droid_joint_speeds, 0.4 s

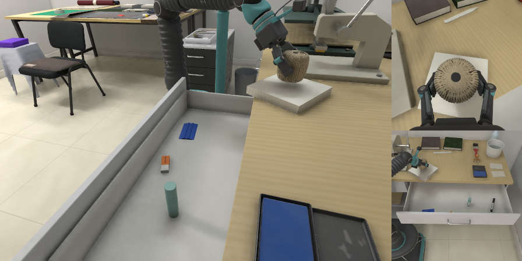R joints -58 -13 102 8 48 -12, 299 428 231, 28 64 -71, 92 -39 0, 71. Torso joints 122. Camera 950 350 443, -78 -25 -57, -29 96 -2

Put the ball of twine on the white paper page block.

[-0.01, 0.00, 0.08, 0.00, -0.09, 0.00, 0.37, 0.000]
